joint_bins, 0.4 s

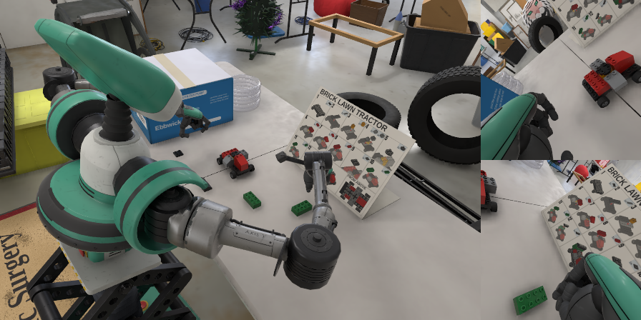R joints 94 63 -86 105 76 -51 14, 587 -202 842, -1 -1 -100, 85 52 -1, 0, tips 21 44 80, 17 47 124, 7 44 74, -10 40 66, -22 39 60. L joints 79 89 -74 133 58 -56 45, 477 275 846, 0 0 -100, -99 14 0, 31, tips 16 -14 109, 16 -78 109, 7 -43 74, -10 -40 66, -22 -39 60. Torso joints 172. Base. Camera -144 -707 1629, 52 60 -62, 76 -65 1

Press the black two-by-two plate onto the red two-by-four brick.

128 127 128 127 128 128 128 0 128 128 128 128 128 128 128 128 128 128 128 128 128 128 128 105 169 108 129 118 181 112 70 128 124 127 128 132 126 128 128 128 128 128 127 128 128 127 128 128 128 128
